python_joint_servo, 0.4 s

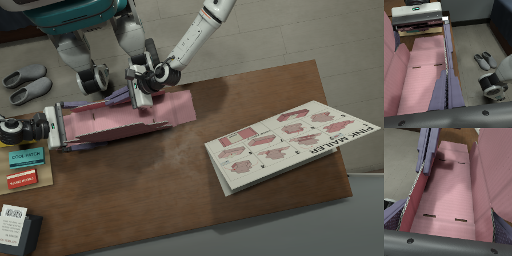R joints 63 51 -85 101 -62 39 -62, 452 -42 22, 6 82 -58, 100 -7 0, 128. L joints 100 44 -128 109 -21 28 -88, 396 19 57, -8 -81 -58, -100 8 4, 3. Torso joints 288. Camera 705 211 997, -15 5 -99, 29 96 0
right.servo_j([1.108, 0.884, -1.481, 1.754, -1.076, 0.684, -1.090])
right.gripper.move(0.128)
left.servo_j([1.754, 0.773, -2.227, 1.895, -0.368, 0.493, -1.528])
left.gripper.move(0.003)
torso.move(0.288)

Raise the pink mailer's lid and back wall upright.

right.servo_j([1.109, 0.885, -1.482, 1.756, -1.079, 0.682, -1.088])
left.servo_j([1.754, 0.764, -2.231, 1.891, -0.374, 0.489, -1.524])
left.gripper.move(0.040)
